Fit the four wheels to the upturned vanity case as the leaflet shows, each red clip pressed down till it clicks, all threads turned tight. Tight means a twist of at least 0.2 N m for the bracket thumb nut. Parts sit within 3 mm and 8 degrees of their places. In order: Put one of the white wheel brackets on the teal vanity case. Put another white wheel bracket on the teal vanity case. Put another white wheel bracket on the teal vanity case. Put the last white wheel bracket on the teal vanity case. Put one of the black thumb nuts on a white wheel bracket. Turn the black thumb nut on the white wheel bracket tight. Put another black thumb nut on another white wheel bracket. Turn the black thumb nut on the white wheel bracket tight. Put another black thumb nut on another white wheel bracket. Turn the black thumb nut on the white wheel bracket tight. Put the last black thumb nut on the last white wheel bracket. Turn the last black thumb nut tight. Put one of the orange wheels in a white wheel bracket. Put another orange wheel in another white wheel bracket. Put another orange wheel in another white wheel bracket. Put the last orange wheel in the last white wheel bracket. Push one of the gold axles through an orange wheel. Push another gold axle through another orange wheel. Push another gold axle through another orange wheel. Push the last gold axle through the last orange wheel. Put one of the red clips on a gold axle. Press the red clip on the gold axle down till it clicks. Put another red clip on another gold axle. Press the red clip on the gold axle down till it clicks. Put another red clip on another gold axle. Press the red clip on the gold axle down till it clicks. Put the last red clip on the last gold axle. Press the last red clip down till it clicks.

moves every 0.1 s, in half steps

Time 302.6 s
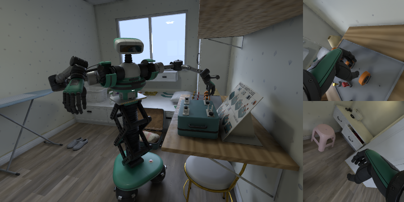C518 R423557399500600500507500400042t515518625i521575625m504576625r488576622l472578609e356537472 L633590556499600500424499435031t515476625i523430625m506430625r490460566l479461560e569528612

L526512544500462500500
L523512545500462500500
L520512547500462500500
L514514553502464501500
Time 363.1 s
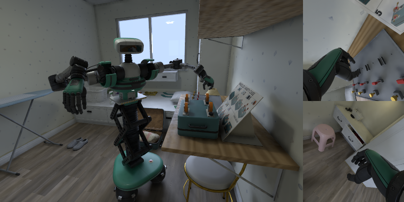C518 R423557399500600500507500400042t515518625i521575625m504576625r488576622l472578609e356537472 L625577558505584555401497513015t515474625i516432626m506457575r490460566l479461560e568525613

L519524606518494496500
L518526605518496496500
L518526605517496498500
L515526606517496498500
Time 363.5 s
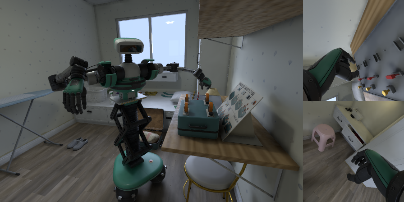C518 R423557399500600500507500400042t515518625i521575625m504576625r488576622l472578609e356537472 L629583582504576565400498509015t515474625i516432626m506457575r490460566l479461560e562534626

L512526607518496496500
L512526607518496496500
L511526606517496498500
L508528607517496498500
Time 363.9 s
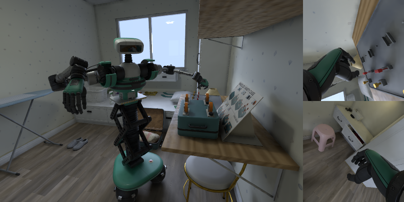C518 R423557399500600500507500400042t515518625i521575625m504576625r488576622l472578609e356537472 L631588605503567574400498506015t515474625i516432626m506457575r490460566l479461560e553541636

L502526608518496496500
L499526606517496498500
L493524605513496498500
L485520599508498498500
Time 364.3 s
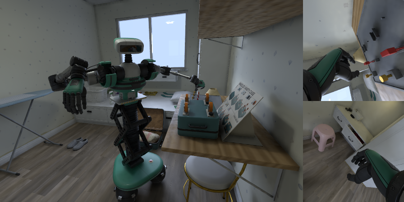C518 R423557399500600500507500400042t515518625i521575625m504576625r488576622l472578609e356537472 L630593626502559580400499503015t515474625i516432626m506457575r490460566l479461560e543544644

L477514576505500498500
L472508551
L482502524
L492500507
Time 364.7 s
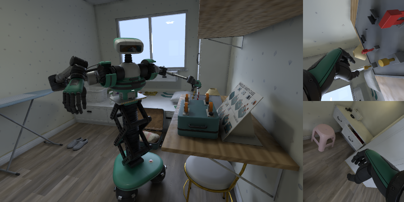C518 R422557399500600500507500400042t515518625i521575625m504576625r488576622l472578609e356537472 L625595638502558582400500503015t515474625i516432626m506457575r490460566l479461560e534544650

hold
L501500498
hold
hold
hold
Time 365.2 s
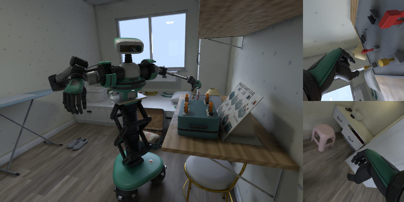C518 R423557399500600500507500400042t515518625i521575625m504576625r488576622l472578609e356537472 L625596638502558582400499503015t515474625i516432626m506457575r490460566l479461560e534544650

Le510478499
Re501500498 L502498501e517456498
Le519452494
L501498498501500498500e515456494
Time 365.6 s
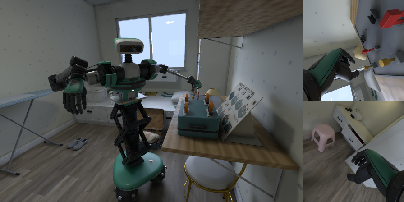C518 R423557399500600500507500400042t515518625i521575625m504576625r488576622l472578609e356537472 L626596638502558582400499503015t515474625i516432626m506457575r490460566l479461560e536538650

Le519450490
L501498498e517456489
Le515464490
Le512464491
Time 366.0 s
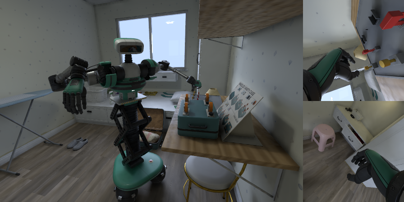C518 R423556399500600500507500400042t515518625i521575625m504576625r488576622l472578609e356537472 L626596638502557582400500503015t515474625i516432626m506457575r490460566l479461560e539529648

L501498498e514464487
L501498498502500501500e515466485
Le512468486
L503498499e513468484
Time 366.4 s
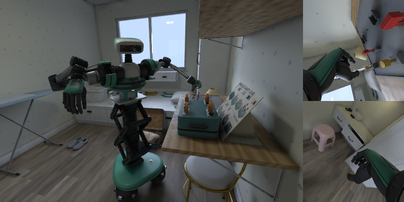C518 R423557399500600500507500400042t515518625i521575625m504576625r488576622l472578609e356537472 L625596638502557582400499503015t515474625i516432626m506457575r490460566l479461560e542521645

Le515468481
L501498498e512468482
Le511468481
L501498498500502500500e510474482
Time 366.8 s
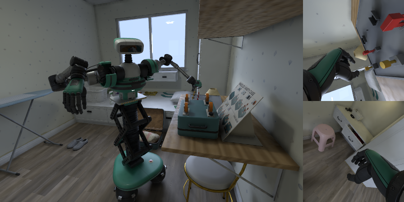C518 R423557399500600500507500400042t515518625i521575625m504576625r488576622l472578609e356537472 L625596638501557582400499502015t515474625i516432626m506457575r490460566l479461560e545514640

Le505484491
hold
hold
hold
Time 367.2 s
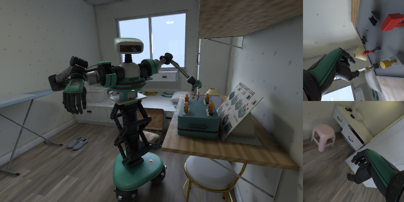C518 R423557399500600500507500400042t515518625i521575625m504576625r488576622l472578609e356537472 L625596638502557582400499503015t515474625i516432626m506457575r490460566l479461560e546512639

hold
hold
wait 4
L488514509501498498500
L481530519499496497500
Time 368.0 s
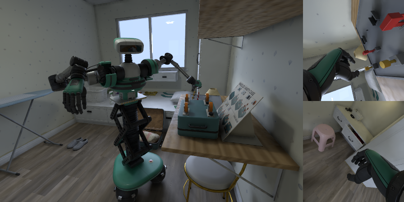C518 R423557399500600500507500400042t515518625i521575625m504576625r488576622l472578609e356537472 L625597639502557582400500502015t515474625i516432626m506457575r490460566l479461560e546512639

L485540524
L495542522
L500536516
L500526512
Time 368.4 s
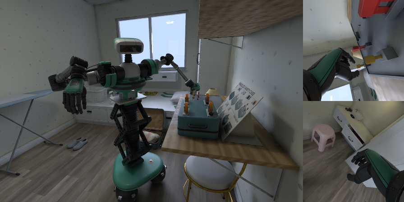C518 R423557399500600500507500400042t515518625i521575625m504576625r488576622l472578609e356537472 L623605643501557582400500501015t515474625i516432626m506457575r490460566l479461560e548515639

L500514504
hold
hold
Lt500496500i500504500
